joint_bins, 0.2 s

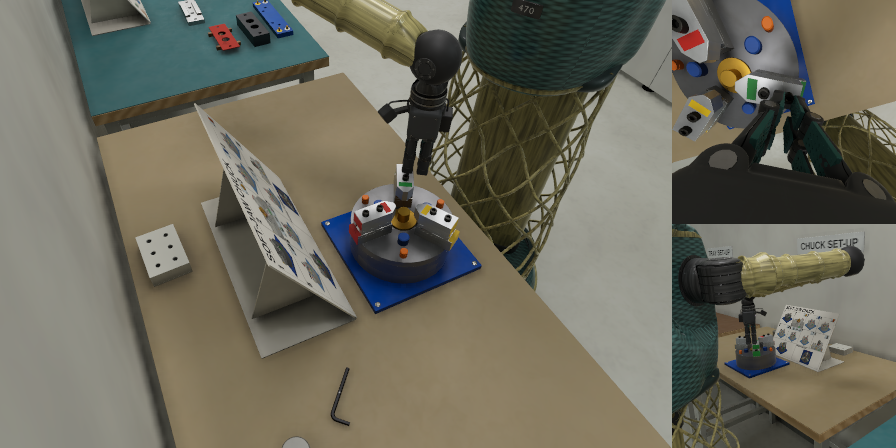R joints 95 38 71 132 82 76 159, 506 -46 165, 1 0 -100, -90 -44 -1, 11. Torso joints 792. Base. Camera 1197 246 832, -53 -37 -76, -58 81 1

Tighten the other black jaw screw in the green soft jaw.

128 128 128 128 128 128 128 60 128 128 128 128
